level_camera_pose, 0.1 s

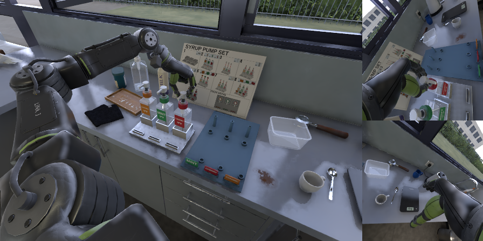R 492 204 210, 0 100 0, 74 0 67, 96, tips 15 -12 123, 21 106 124, 4 106 125, -13 107 122, -28 104 102. L 7 358 568, 4 100 2, -98 4 -19, 18, tips 14 -31 123, 24 -64 125, 6 -64 125, -10 -43 56, -22 -42 51. Base. Head 48 41. Camera 575, 0 65 76, 100 0 0
R623551303500600500574500567096t500500500i500500500m500500500r500500500l500500500 L502590392504600502402504481018t500500500i500500500m500500500r500500500l500500500 B500500500 E500500

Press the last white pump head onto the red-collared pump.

L501592392503600501402503481003t504469486i497518494m500516493
